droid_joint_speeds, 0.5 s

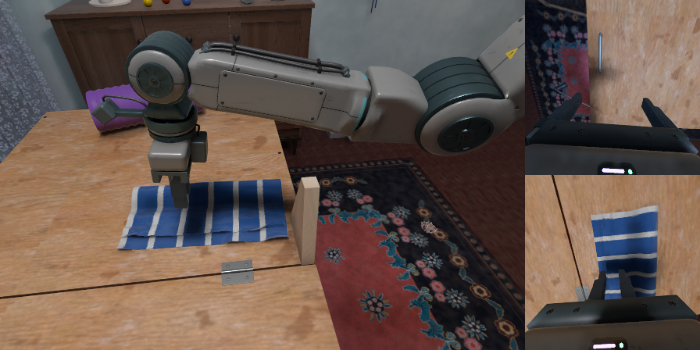R joints 36 14 65 12 -97 -4, 696 -381 936, 8 -1 -100, -2 -100 0, 22. L joints 48 0 68 0 -115 0, 725 240 1069, 0 0 -100, 0 -100 0, 110. Torso joints 898. Camera 588 -12 1276, -5 -76 -64, -100 8 -2

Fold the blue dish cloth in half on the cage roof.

[-0.07, 0.01, 0.05, 0.03, 0.01, -0.01, 0.80, 0.00, 0.00, 0.00, 0.00, 0.00, 0.00, 0.00, 0.000]
